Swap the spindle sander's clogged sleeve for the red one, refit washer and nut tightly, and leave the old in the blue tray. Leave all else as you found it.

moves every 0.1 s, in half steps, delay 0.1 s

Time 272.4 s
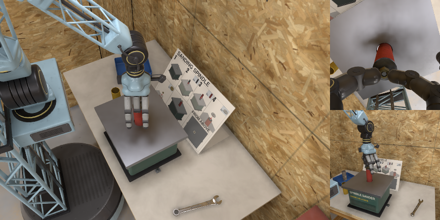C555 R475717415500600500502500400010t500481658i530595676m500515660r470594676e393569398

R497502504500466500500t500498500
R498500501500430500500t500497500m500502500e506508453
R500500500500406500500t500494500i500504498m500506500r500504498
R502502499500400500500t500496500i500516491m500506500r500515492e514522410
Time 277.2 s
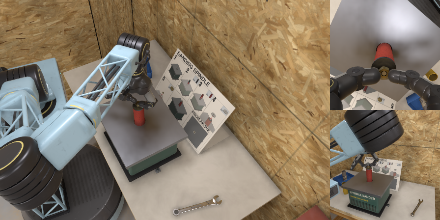C555 R474718416500600500421500562011t500481658i530613666m500515660r470614665e424635313

R503500501500590500500i500492505r500492505e471436525
R503500501500590500500i500493505r500493504
R503500501500592500500i500493504r500493504e468432533
R500500500499592498500i500495503r500493504
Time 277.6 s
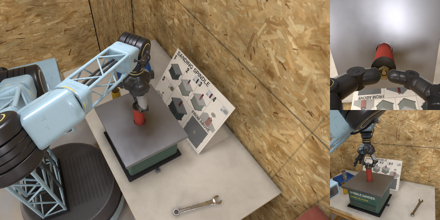C555 R475718416500600500478500598010t500481658i530606672m500514660r470604671e417620320

R500500500500592500500i500499500m500491496e468432541
R500500500500594500500i500498501r500495503
R500500500500596500500i500497501m500492496r500495503e465430553
R500500500499598498500
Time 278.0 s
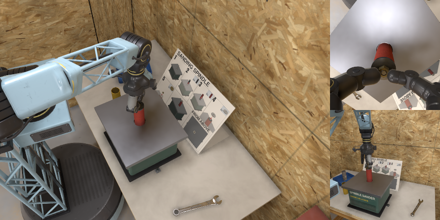C555 R475718416500600499547501588009t500481658i530602673m500513660r470598674e411604332

R500502500502598499500i500496502r500496502e465432565
R500502500500596500500i500496502
R500502500500596500500e467436577
R501502502499598498500
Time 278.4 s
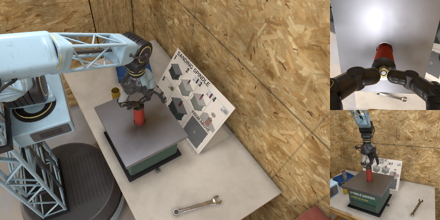C555 R475718416499600500594501533009t500481658i530597675m500513660r470595676e403589348

R501502502499598498500e470442590
R499502503500596500500
R501502502500596500500i500498500
R501502502499598498500e476454602
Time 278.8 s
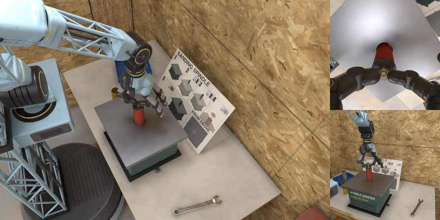C555 R475718415499600500592501461009t500481658i530596676m500513660r470595676e397578368

R499502503499598498500
R498502501500596500500e482468596
R499502503500596500500
R499502503498596501500e491482583
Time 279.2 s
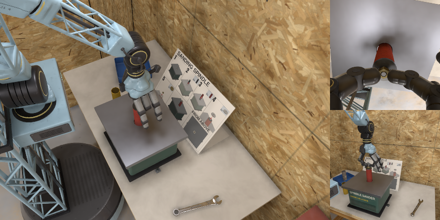C555 R475718415500600500533500406009t500481658i530595676m500514660r470595676e393570389

R499502503498596501500
R499502503500596500500e496492550
R499502503500594500500
R499502503500590500500
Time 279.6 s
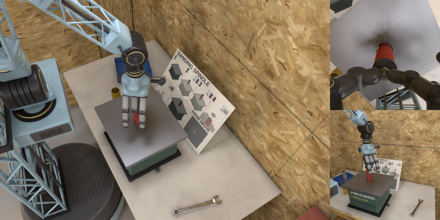C555 R474718415500600500471500404009t500482658i530595676m500515660r470595676e392568401

R500502504500588500500
R500502504500586500500
R500502504501584502500e504500503
R500502504501568502500
